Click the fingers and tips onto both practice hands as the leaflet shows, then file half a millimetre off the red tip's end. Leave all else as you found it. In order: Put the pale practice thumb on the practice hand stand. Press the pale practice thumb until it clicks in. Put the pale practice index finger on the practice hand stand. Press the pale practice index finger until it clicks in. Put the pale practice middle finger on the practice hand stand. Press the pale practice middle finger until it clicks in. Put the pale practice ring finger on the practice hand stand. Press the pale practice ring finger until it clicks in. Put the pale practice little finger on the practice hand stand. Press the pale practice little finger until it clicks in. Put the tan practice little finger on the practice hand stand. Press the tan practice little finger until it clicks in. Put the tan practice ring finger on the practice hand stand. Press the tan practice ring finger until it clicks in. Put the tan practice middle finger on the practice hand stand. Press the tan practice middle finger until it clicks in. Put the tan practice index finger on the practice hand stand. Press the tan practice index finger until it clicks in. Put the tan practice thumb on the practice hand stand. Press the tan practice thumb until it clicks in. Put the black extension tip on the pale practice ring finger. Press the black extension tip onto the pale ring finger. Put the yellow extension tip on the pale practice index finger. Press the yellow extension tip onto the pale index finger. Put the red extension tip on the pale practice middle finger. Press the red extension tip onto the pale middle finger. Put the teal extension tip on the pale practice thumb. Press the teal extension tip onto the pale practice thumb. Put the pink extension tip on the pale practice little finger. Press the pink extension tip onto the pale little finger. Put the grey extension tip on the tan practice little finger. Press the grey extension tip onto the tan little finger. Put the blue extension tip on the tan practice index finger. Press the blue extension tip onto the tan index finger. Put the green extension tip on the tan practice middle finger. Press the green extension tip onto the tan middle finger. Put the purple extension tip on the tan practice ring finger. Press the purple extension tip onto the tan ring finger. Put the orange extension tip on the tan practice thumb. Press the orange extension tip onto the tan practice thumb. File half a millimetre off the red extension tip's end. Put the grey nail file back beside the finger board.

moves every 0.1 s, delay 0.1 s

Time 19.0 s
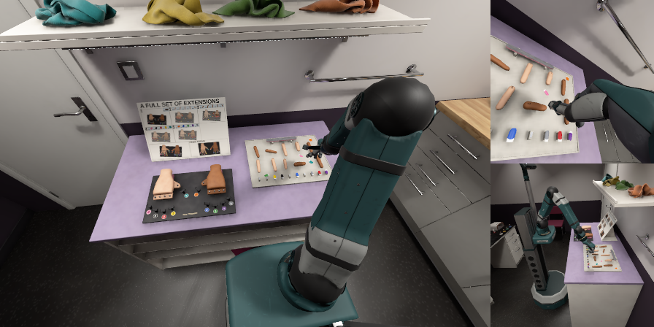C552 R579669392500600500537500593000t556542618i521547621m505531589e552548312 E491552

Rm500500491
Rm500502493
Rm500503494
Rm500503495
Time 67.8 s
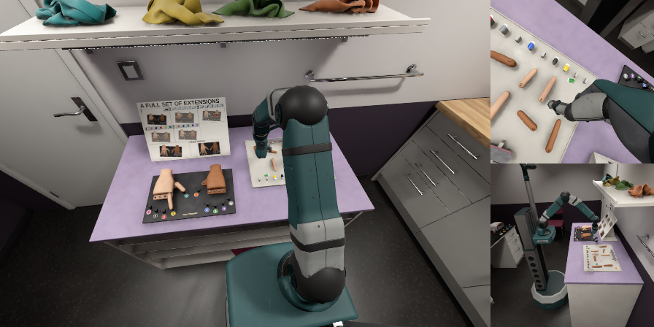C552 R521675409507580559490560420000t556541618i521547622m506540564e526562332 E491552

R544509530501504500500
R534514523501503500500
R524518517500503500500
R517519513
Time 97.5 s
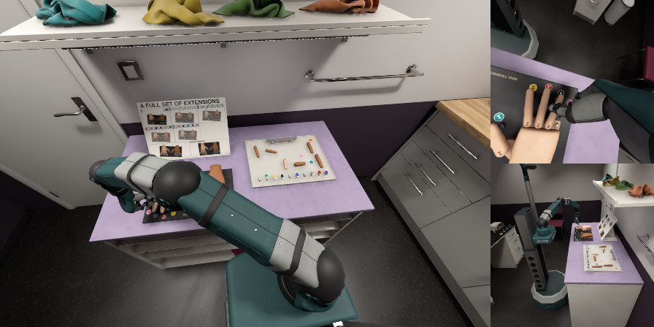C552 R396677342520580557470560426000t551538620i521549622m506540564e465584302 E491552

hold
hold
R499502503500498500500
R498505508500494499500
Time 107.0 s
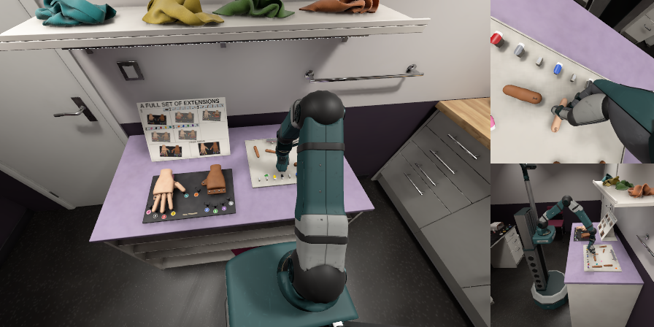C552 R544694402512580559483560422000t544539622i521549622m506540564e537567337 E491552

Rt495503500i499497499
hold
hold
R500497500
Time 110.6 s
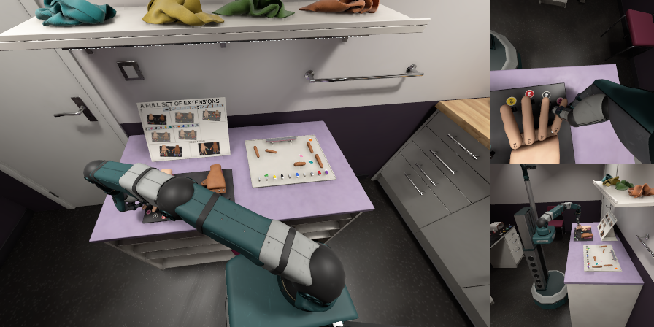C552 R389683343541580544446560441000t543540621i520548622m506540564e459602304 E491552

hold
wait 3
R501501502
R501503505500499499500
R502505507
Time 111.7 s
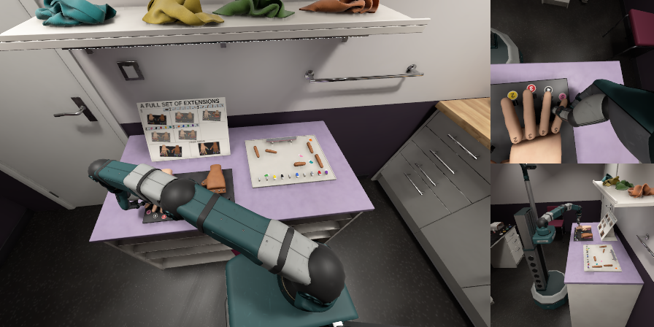C552 R390685346542580544447561440000t543540621i520548622m506540564e459606306 E491552

R500502498
hold
hold
R501500501
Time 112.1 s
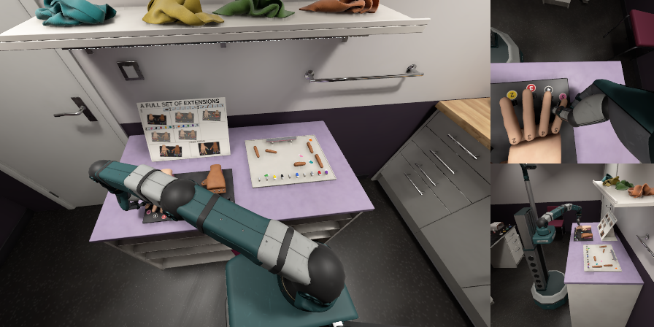C552 R390686346541580544448561440000t543540621i520548621m506540564e459606306 E491552

R501501502
R501501502500501500500
hold
R500501500
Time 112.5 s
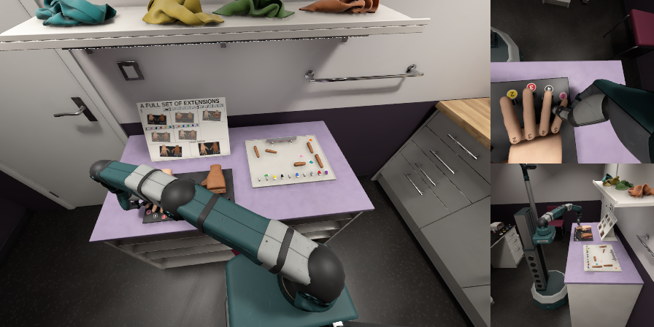C552 R390686347541580544448561440000t543540621i520548621m506540564e459607306 E491552

R499501499500499500500
R499501498
hold
hold
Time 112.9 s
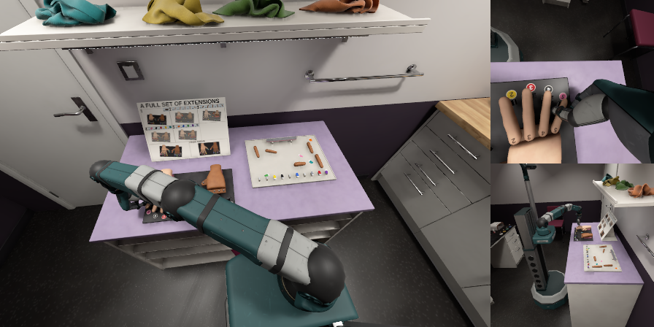C552 R390687346541580544448561440000t543539622i520548621m506540564e459607306 E491552

R500501500
R500501501
R500501501
hold
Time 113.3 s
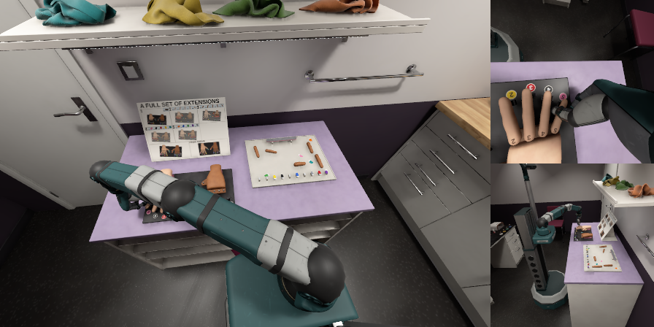C552 R390687346541580544448561440000t543539622i520547621m506540564e459607306 E491552

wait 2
Rt503496500i501500500
Rt504494501
Rt503494501
R501501500t503495501
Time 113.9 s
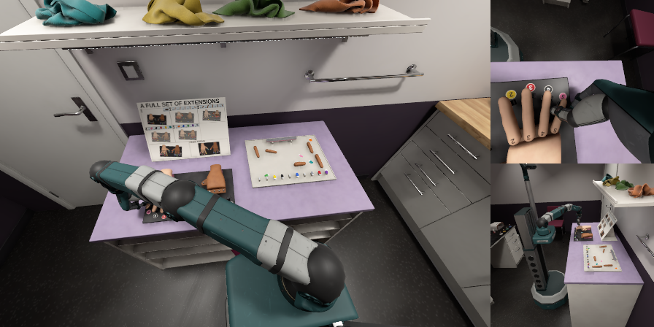C552 R390687346541580544448561440000t546537622i521547621m506540564e459608306 E491552

Rt505497499
Rt506498498
Rt506500498
Rt506502498
Rt506504498
hold
Rt506503497
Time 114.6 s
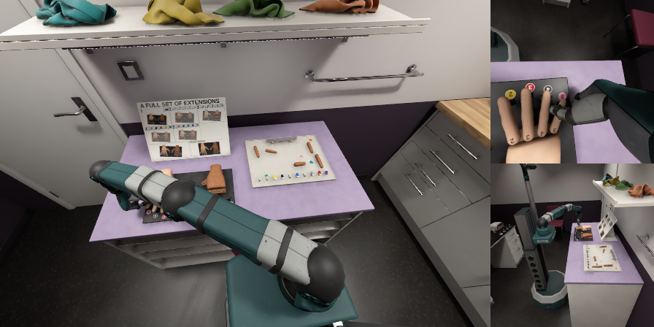C552 R390687346541580544448561440000t549537621i521547621m506540564e459608306 E491552

hold
Rt511502496
Rt512502495
Rt513502495
Rt509501496
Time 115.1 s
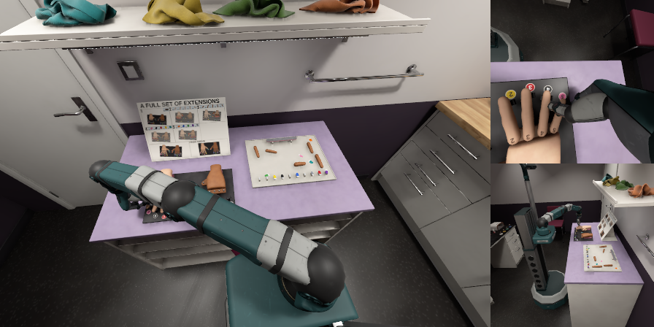C552 R390687346541579544448561440000t556540618i521547621m506540564e459608306 E491552

Rt503500499
R501499500t497499501
R501496500t494499503
R500488501
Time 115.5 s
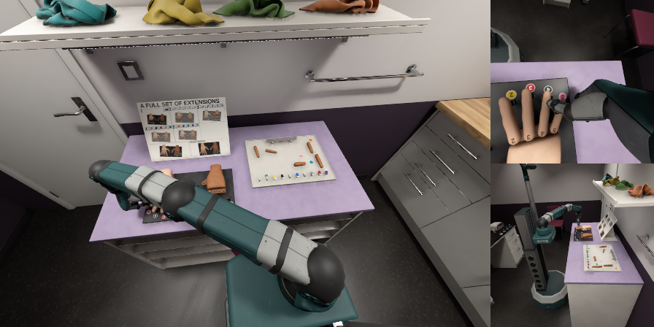C552 R390686346542579544448561440000t559541617i521547621m506540564e459608306 E491552

R499480501t496499501
R499481501
R500486500
R500492500
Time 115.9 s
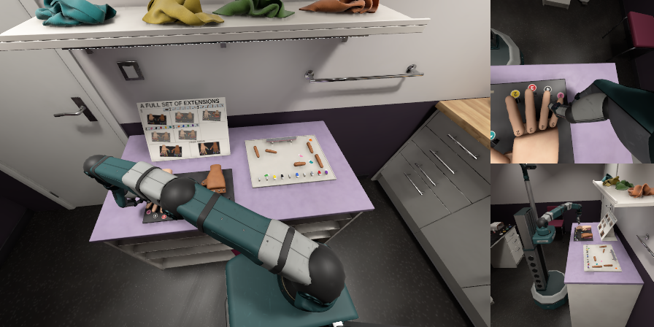C552 R389680347541580544448561440000t554540619i521547621m506540564e459605306 E491552

hold
hold
R499502504500495500500
R498505509500489501500
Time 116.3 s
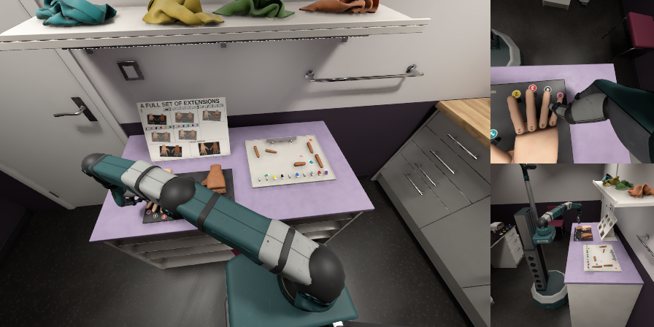C552 R389678347541580545449561439000t553539618i521547621m506540564e459604306 E491552

R498509513501483502500
R497512514501481503500
R498514510501485502500
R499515506501491501500
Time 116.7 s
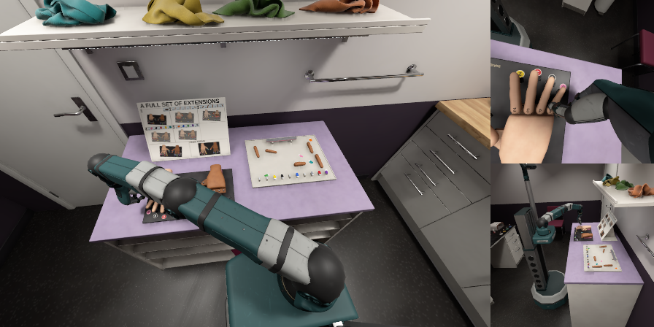C552 R388683352527580554463560429000t553539618i521547621m506540564e459607307 E491552

R500513503
R500511501
R501512501
R501511502
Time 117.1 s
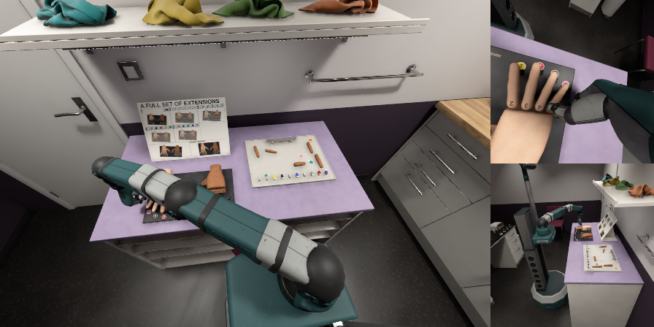C552 R387686353523580556466560428000t555536619i521547621m506540564e459610308 E491552

R501510502t499504500
hold
hold
hold
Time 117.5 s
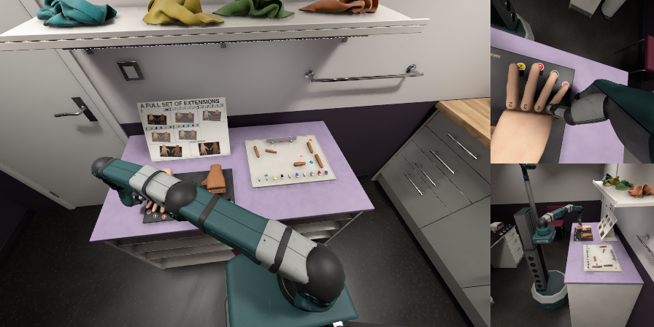C552 R387687353524580555467560427000t555534619i521547621m506540564e459612308 E491552

hold
R501505503
R501499503
R501490503
R500481502
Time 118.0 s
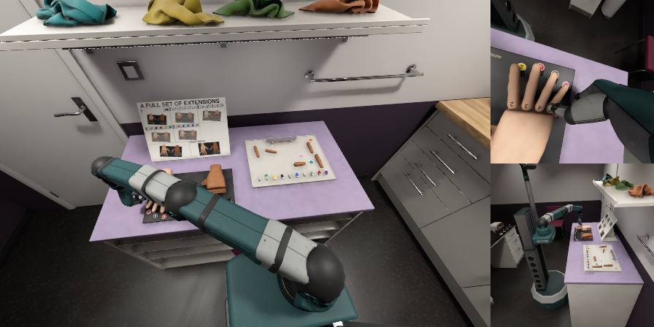C552 R387685353524580555467560427000t554538619i521547621m506540564e459609308 E491552

R499479501
R500485500
R500493500
hold
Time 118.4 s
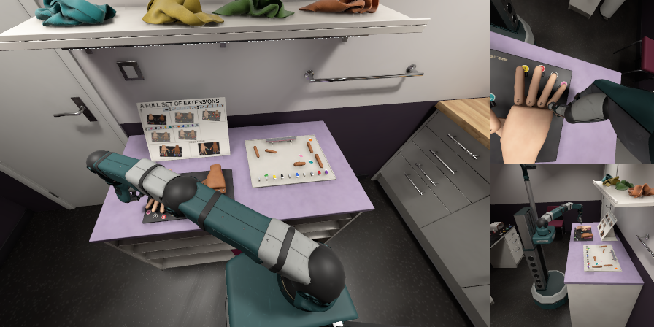C552 R387679353523580556466560428000t554539619i521547621m506540564e460605307 E491552

hold
hold
Rt485509493i496501504m500502509
Rt474511478i496501503
Rt472504463i497499501
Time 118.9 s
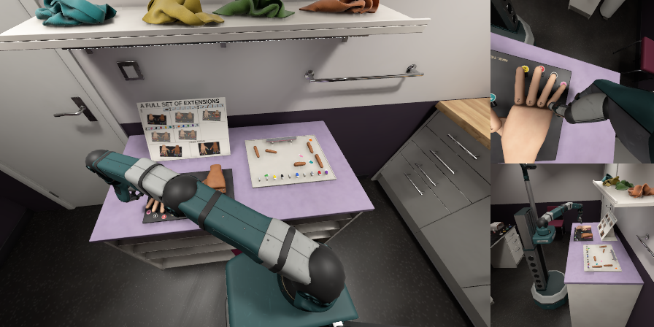C552 R387678353523580556466560428000t550542618i520549623m506540566e460604307 E491552

Rt483497471m500502504
Rt493495484
Rt495498490
hold
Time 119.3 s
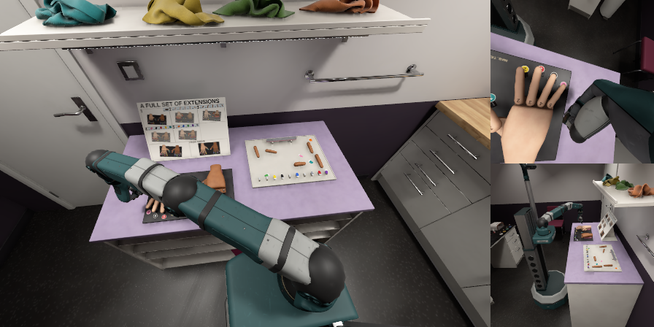C552 R387678353523580556466560428000t523545585i517549625m506543574e460604307 E491552

Rt499500497
Rt499500498
R501499500501503501500
R502498500502509504500
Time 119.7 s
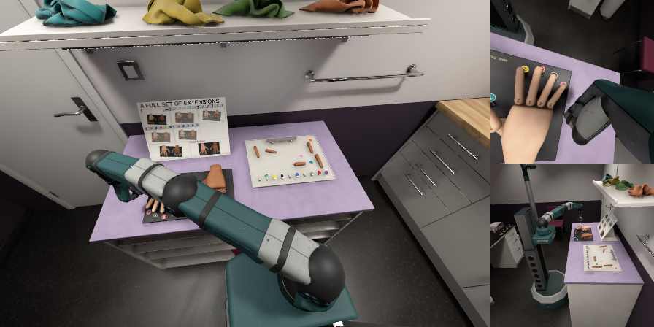C552 R387678353524580555466560428000t521544581i517548625m506543574e460604307 E491552

R504496499503519508500
R506493499503529513500
R507493499503536518500
R507495499501540521500
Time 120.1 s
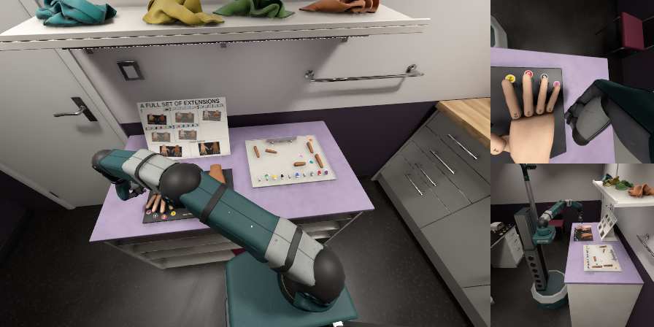C552 R389676353529582550436555447000t521544580i517548624m506543575e464591307 E491552

R507497499499541523500
R507498499496540524500
R508498499494539526500
R509499499492538527500
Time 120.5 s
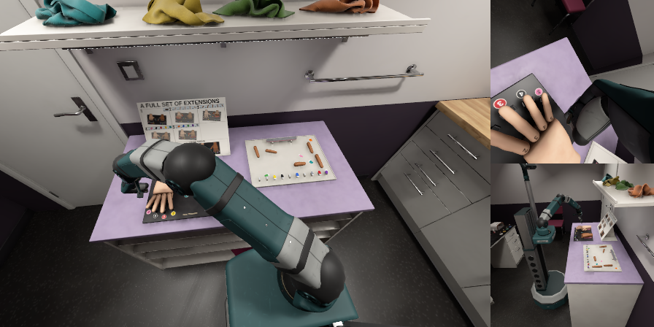C552 R392676352524592530403526497000t521544580i517548624m506543575e472574305 E491552

R510503499491534527500
R511508499490530526500
R511512499491523521500
R508515499494514514500
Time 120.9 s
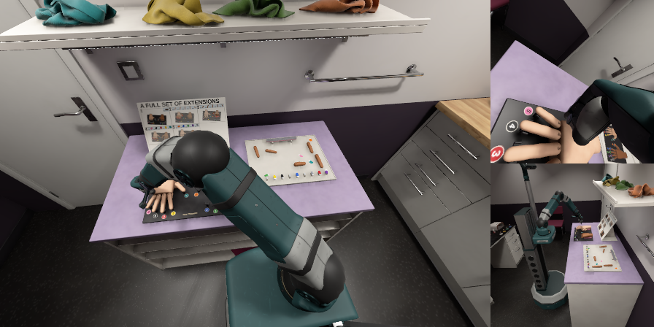C552 R396678351496599511410492543000t521544580i517548624m506543575e478566304 E491552

R505517499497507507500
R502515500499503503500
R500511500
R501511499
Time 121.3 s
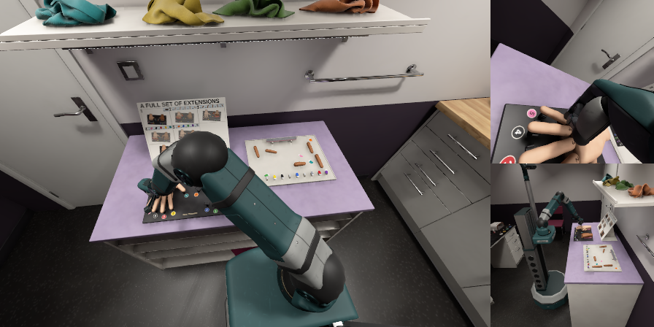C552 R397683351486599508416484552000t521544580i517546624m506543575e477567305 E491552

R501512499i500502501
hold
R501507500i499503501
R501500499
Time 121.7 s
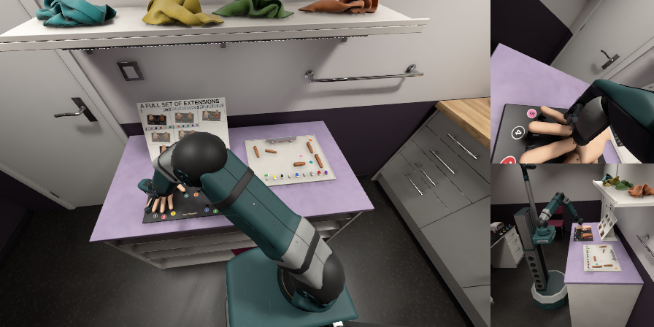C552 R396683351486599508416483552000t521544580i518546624m506543575e477568306 E491552

R501491500i499503501
R500481500
R500481500i500499500
hold
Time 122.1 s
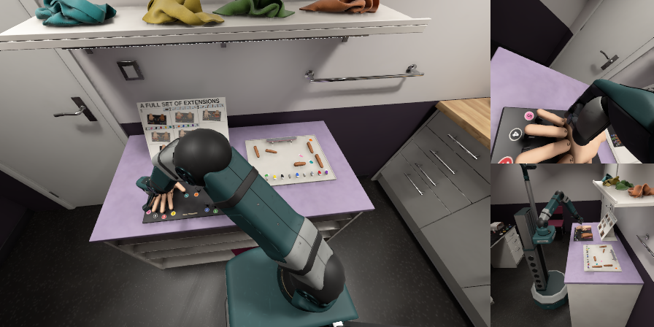C552 R397678351487599508416485552000t521544580i517549625m506543575e479565304 E491552

R500498500
hold
hold
hold
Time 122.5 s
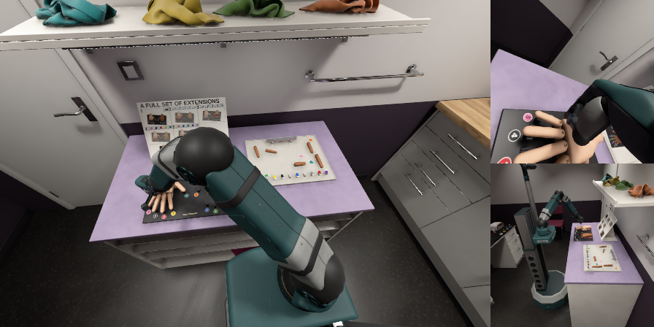C552 R397677351487599508416485552000t521544580i517548625m506543575e480564304 E491552

Rt503510506i502507502m500495492
Rt509513508i503510502m500497490
Rt509513508i503508502
Rt509511508i502500499
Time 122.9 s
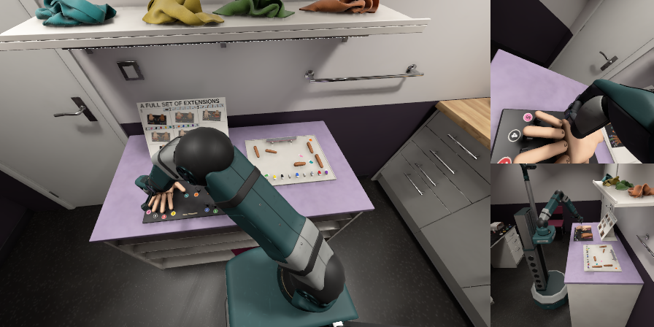C552 R397677351487599508416485552000t527553587i519556626m506540566e480564304 E491552

Rt509506510i501494497m500500498
Rt510501511
Rt510495513i500493496
Rt511491512i500495497
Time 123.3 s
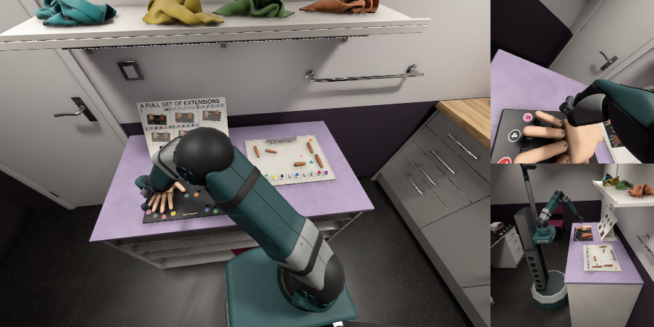C552 R397677351487599508416485552000t539559599i521552624m506540564e480564304 E491552

Rt510492509
Rt507494507
Rt504496505
Rt502497504
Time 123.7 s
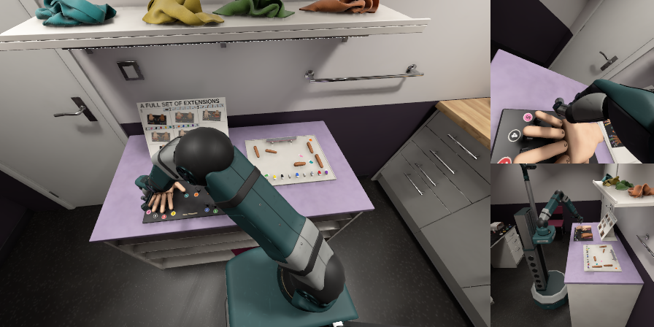C552 R397677351487599508416485552000t550550612i521548621m506540564e480564304 E491552

Rt499497504
Rt502497503
Rt502497502
Rt502497501
Rt501497501
hold
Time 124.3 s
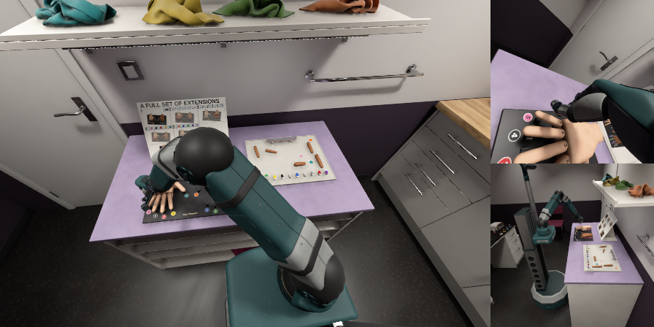C552 R397677351487599508416485552000t553545617i521548621m506540564e480564304 E491552

Rt501498501
hold
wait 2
R504497502499501500500
R510495505498503500500
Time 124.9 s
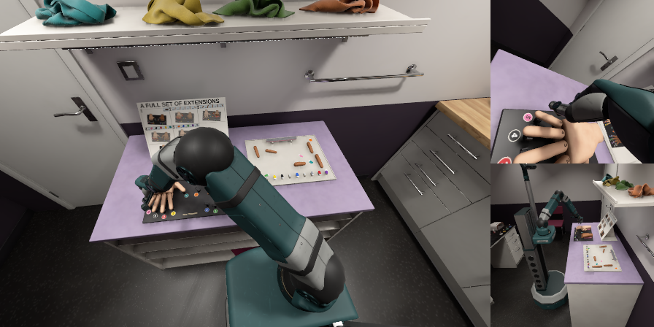C552 R397677351487599508416485552000t554542618i521548621m506540564e480564304 E491552

R526495511494509500500
R543496517490517501500
R557498522485524502500
R566501525482530502500
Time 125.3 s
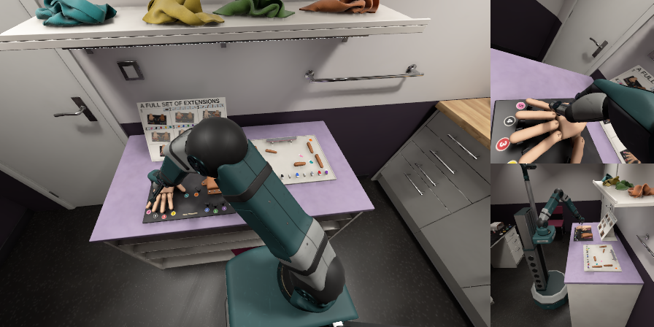C552 R411675356487599499427491568000t554542618i521548621m506540564e486560305 E491552

R570503527481533502500
R572503526481535503500
R572503525482537503500
R572502525482538504500
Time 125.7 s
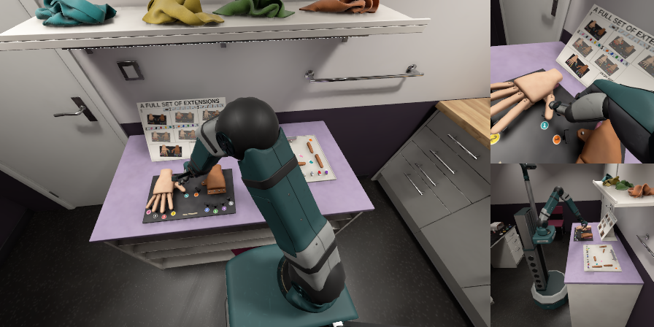C552 R439676365476595481469511594000t554542618i521548621m506540564e498554309 E491552

R571502525483539504500
R571502524484540504500
R570501523485540504500
R569501522485540504500
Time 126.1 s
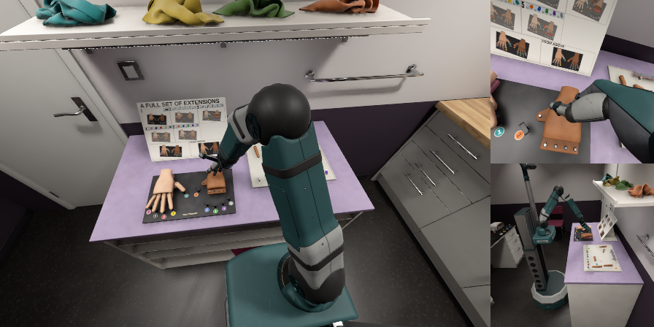C552 R467676374457587478524535591000t554542618i521548621m506540564e510550313 E491552

R567500524486540504500
R565500527486540504500
R561500531487540503500
R557499537488540503500
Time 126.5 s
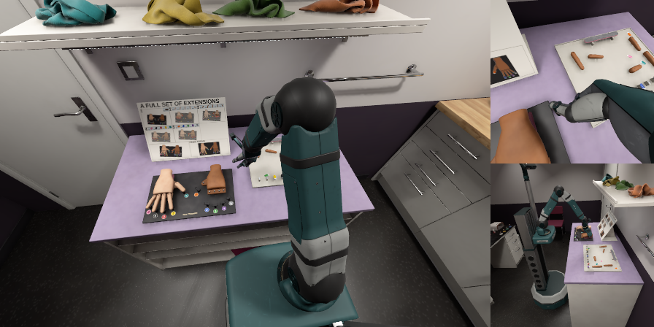C552 R496676386441580493569555547000t554542618i521548621m506540564e522551319 E491552

R554499541488539503500
R551499543489537502500
R548500543490535502500
R544502541491532501500
